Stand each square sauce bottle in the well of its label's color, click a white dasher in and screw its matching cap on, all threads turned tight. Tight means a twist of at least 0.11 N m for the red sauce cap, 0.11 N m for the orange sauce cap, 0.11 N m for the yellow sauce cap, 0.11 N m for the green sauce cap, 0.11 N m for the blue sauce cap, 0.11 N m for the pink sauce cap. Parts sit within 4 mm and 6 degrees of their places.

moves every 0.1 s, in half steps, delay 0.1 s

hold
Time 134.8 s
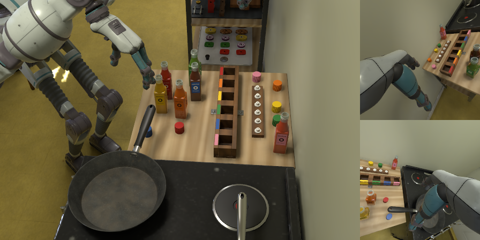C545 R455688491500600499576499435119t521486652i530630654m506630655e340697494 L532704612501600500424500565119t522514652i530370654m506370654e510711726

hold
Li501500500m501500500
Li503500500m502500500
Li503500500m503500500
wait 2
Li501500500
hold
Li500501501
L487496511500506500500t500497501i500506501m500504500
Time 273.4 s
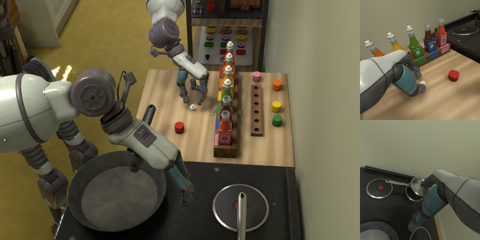C545 R480687394500600500584499445119t521486652i530630654m506630655e344647391 L498758534496596471403504526014t521466653i523417655m509446584e472673668

L495500486540462498500t500501500m500501505
L496512491533470500500
L497510497521484499500m500499502
Lm500499502
hold
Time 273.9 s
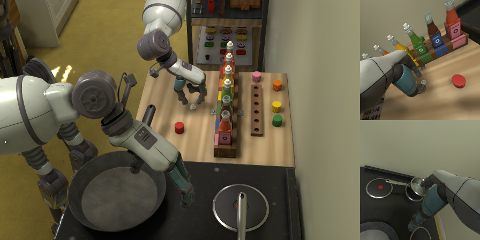C545 R480688394500600500584500445119t521486652i530630654m506630655e344647391 L497757533501600499400501498014t521466653i523417655m509447590e483680646

L499500502500500500500m500499502
hold
L501502498
hold
Lt500499500i500501500
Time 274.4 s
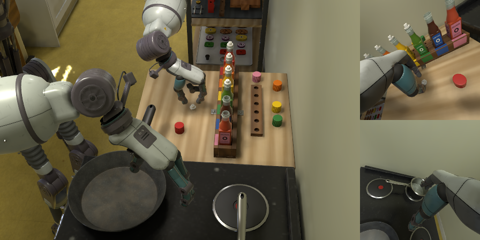C545 R480688394500600500584499445119t521486652i530630654m506630655e344647391 L497757533501600500400501498014t521466653i523417655m509446592e483680645

L502508501t500496500i500504500
L504520499t500495500i500505500
L502526499i500505500
L502522499t500496500i501505500
L502514501t500496500i501505500
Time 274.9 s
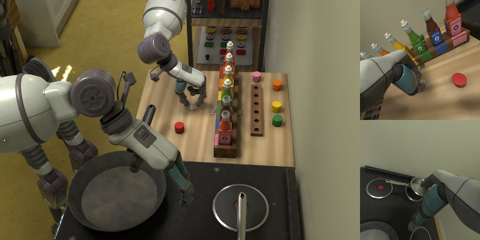C545 R480688394500600500584499445119t521486652i530630654m506630655e344647391 L497761533501600500400501498008t521462653i523422655m509446592e483681644

L500508500t500496500i501505500
Lt500496500i500505500
Lt500498499i500503499
Lt501496499i501505498m500500497
Lt501495498m500501496
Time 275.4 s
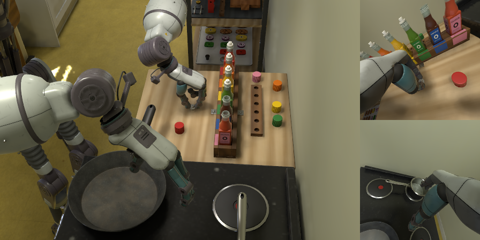C545 R480688394500600500584499445119t521486652i530630654m506630655e344646391 L498762533501600500400501497002t521459653i524427655m509446592e483682644

Lt501493498i501506498
Lm500500496
hold
Lm500500497
L500498500i501506499m500499497
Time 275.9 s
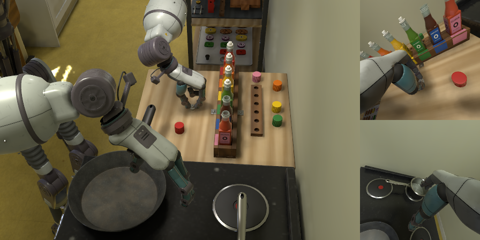C545 R480688394500600500584499445119t521486652i530630654m506630655e344647391 L498762533501600500400501498001t521458653i524427655m509446587e483682644

L500492500
L500486500
L500478500t501494499i501506498m500499498
L500482500
Lt501493499i501507498m500500497
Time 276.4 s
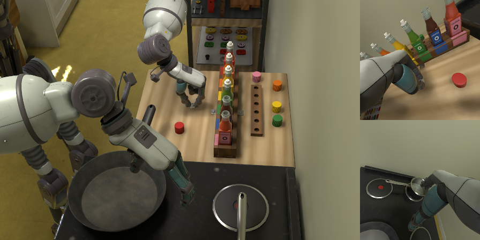C545 R480688394500600500584499445119t521486652i530630654m506630655e344647391 L497760533501600500400501498000t522457653i525429655m509445583e483681645

hold
Lt501492498m500500497
hold
hold
Lt501493498
L500498500t500496499i500505499
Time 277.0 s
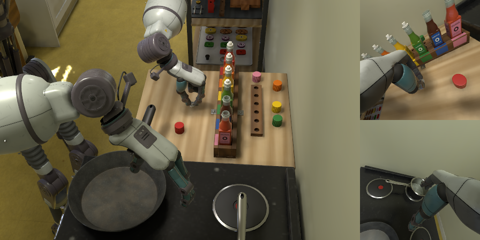C545 R480688394500600500584499445119t521486652i530630654m506630655e344647391 L498759533501600500400501498000t522456653i525429655m509445579e483681645

Lt500497499i500504499m500500502
Lm500500504
Lt501497499
Lt501496499m500501503
L500488500e504488499
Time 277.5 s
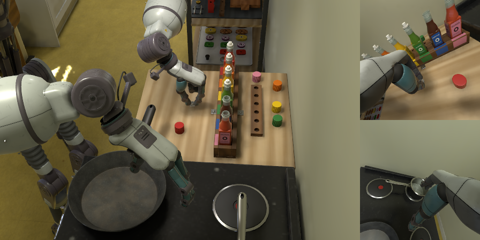C545 R480688394500600500584499445119t521486652i530630654m506630655e344647391 L498758533501600500400501498000t521457653i524429655m509445583e483681645

L500462500
L502430499
L505404495
L509390488m500500501e512456495
L514388479t501495499i501505499e516454486
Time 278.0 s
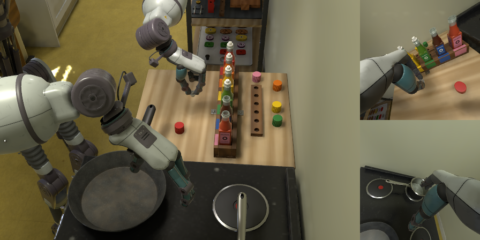C545 R480688394500600500584499445119t521486652i530630654m506630655e344647391 L498742532502600499400501497000t521457653i524429655m509446584e484675646

L525392469t501494498i501506498m500499499e519458474
L537404454t501493498m500499498e523468459
L551424439t501494498m500499497e526476443
L564452424t501496499i500503499e525486428
L570478415m500500501e524496419
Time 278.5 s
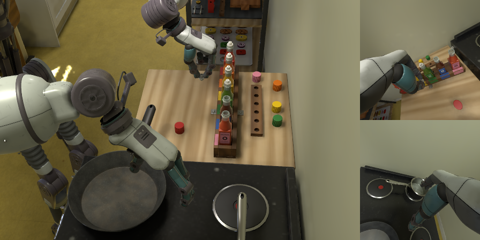C545 R480688394500600500584499445119t521486652i530630654m506630655e344647391 L508717521501600500400501497000t521457653i524429655m509445582e489666638

L571496413i501504499e522502419
L564508422t501495499i501506499e516506426
L549514441t501494499i501506498m500500499e511508445
L533514463t501493499i501507498m500500498
L514512485t501492498i501507498m500500497
